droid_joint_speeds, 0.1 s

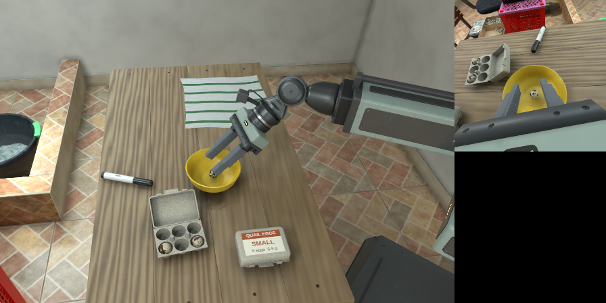R joints -18 8 31 -55 134, 659 310 831, 42 57 -71, 81 -59 0, 45. Torso joints 512. Camera 258 851 1519, 40 -60 -70, -81 -59 4

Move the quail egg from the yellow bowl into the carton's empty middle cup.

[-0.03, 0.047, -0.21, -0.15, 0.15, 0.59, -0.022]
